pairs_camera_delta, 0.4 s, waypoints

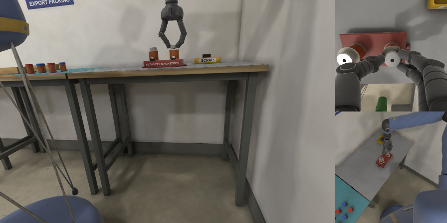R 29 -349 846, 5 95 32, 97 2 -24, 27, tips 0 -25 176, 15 24 178, -15 24 178. Base. Camera 845, -5 -95 -31

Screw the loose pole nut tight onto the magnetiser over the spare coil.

position x=+1 y=+0 z=+2 rotation rx=+2.6 ry=+43.1 rz=+14.6 grip=-15 thumb thumb_x=+0 thumb_y=+15 thumb_z=-5 index index_x=+0 index_y=-11 index_z=-3 middle middle_x=+0 middle_y=-12 middle_z=-4 | base forward=+0 left=+0 turn_left=+0.0
